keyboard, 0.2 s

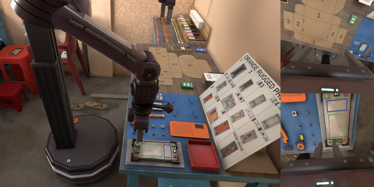R 31 549 482, 0 100 0, -3 0 -100, 29. L 149 292 1055, 0 100 0, 16 0 -99, 110. Base. Camera 607, 4 60 80, 100 -6 0

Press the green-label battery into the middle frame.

R> d17 r1 w47 z36
